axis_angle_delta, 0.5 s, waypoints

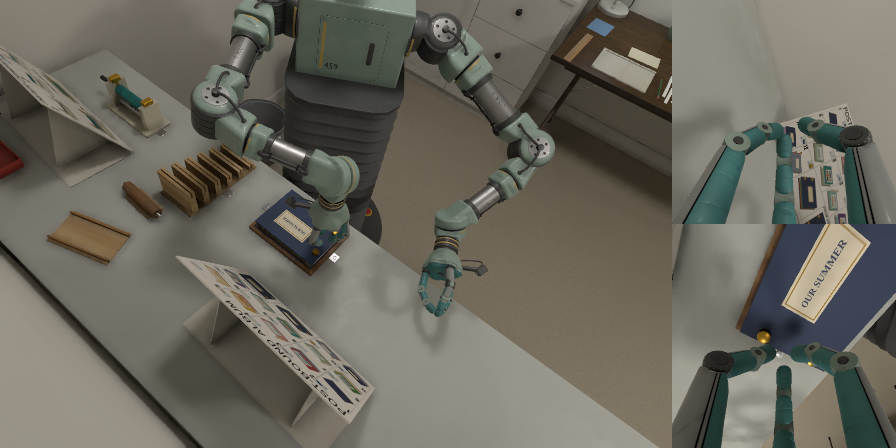R 489 9 80, -1 0 -100, -84 55 1, 19, tips 0 -19 145, 15 8 144, -14 8 144. L 643 285 89, 98 -17 -8, 11 16 98, 12, tips 0 27 147, 8 -4 147, -5 -3 145. Base. Camera 1060 -15 968, -57 4 -82, -10 99 12

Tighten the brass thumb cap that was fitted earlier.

right position: 2.6 -1.7 0.0; rotation: -0.03 -0.99 0.14 0.5; gripper: 2.8; thumb: 0.0 -0.3 0.3; index: 0.4 0.3 0.3; middle: -0.5 0.3 0.3
left position: 0.0 0.0 0.0; rotation: 0.98 -0.19 0.03 0.1; gripper: 1.0; index: -0.2 0.0 -0.1; middle: 0.1 0.0 -0.1
base: 0.0 0.0 0.0
